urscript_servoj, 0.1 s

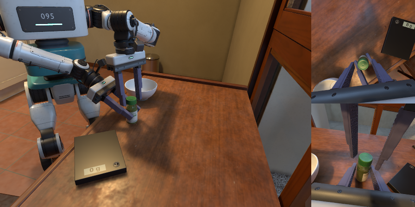R joints 89 -3 -116 85 -161 42 -84, 562 202 44, 66 55 -50, 64 -77 0, 49. L joints 77 31 -63 84 70 -105 62, 556 197 100, 12 4 -99, 28 -96 0, 62. Torso joints 193. Camera 1121 -28 436, -75 43 -50, 48 88 4
servoj([1.5612, -0.0453, -2.0254, 1.4870, -2.8106, 0.7345, -1.4630]) # right
rq_move(157) # right
servoj([1.3510, 0.5448, -1.1034, 1.4610, 1.2198, -1.8403, 1.0846]) # left
rq_move(131) # left
set_torso([0.193])

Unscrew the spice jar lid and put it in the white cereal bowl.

servoj([1.5551, -0.0501, -2.0223, 1.4698, -2.8133, 0.7222, -1.4609]) # right
rq_move(237) # right
servoj([1.4175, 0.5065, -1.1676, 1.2994, 1.3360, -1.8476, 0.9809]) # left
